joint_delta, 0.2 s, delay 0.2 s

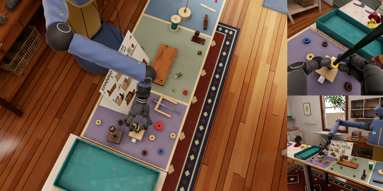R joints 108 38 -131 79 -72 -24 -98, 971 -584 112, 33 -61 -72, -70 -67 24, 15, tips 0 -21 159, 15 15 159, -15 18 159. Torso joints 645. Base. Camera 1156 -828 1430, -20 30 -93, 78 63 3

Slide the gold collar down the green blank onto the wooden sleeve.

R498500500499503500498485t500504499i500500500m500496498 B500500500
